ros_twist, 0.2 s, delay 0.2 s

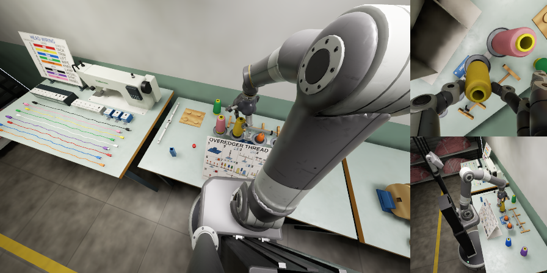R 486 7 964, 1 -3 -100, 89 46 -1, 44, tips 0 -36 176, 30 106 172, 0 31 178, -30 99 175. Base. Camera 8 162 1567, 51 4 -86, 9 -100 0

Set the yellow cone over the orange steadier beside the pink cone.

twist: {linear: {x: -0.001, y: 0.000, z: -0.013}, angular: {x: 0.00, y: 0.00, z: 0.00}}
gripper: {position: 0.030}
thumb: {thumb_x: 0.000, thumb_y: 0.000, thumb_z: 0.000}
index: {index_x: 0.000, index_y: 0.000, index_z: 0.000}
middle: {middle_x: 0.000, middle_y: 0.000, middle_z: 0.000}
ring: {ring_x: 0.000, ring_y: 0.000, ring_z: 0.000}
cmd_vel: {linear: {x: 0.000, y: 0.000}, angular: {z: 0.00}}
